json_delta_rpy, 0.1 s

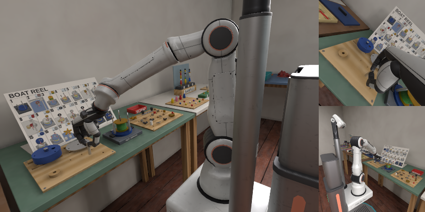R 547 264 53, 7 2 -100, 96 27 7, 0, tips 25 51 154, 26 79 157, 9 62 91, -14 59 81, -30 59 74. Base. Camera -160 533 426, 66 -69 -30, -74 -67 -8

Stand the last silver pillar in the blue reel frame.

{"arm": {"position": {"x": 0.9, "y": -2.9, "z": 15.0}, "rotation": {"roll": 0.0, "pitch": 0.0, "yaw": 0.5}}}
